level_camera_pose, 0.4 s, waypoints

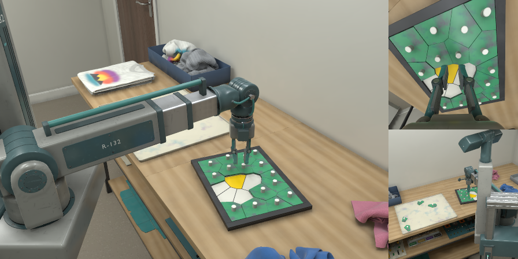R 124 674 977, 0 100 0, 100 0 1, 21. Base. Camera 743, -2 50 87, 100 3 0
R531669494500600500600500501021 B500500500

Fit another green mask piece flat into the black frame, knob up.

R513669524500600500577500437024
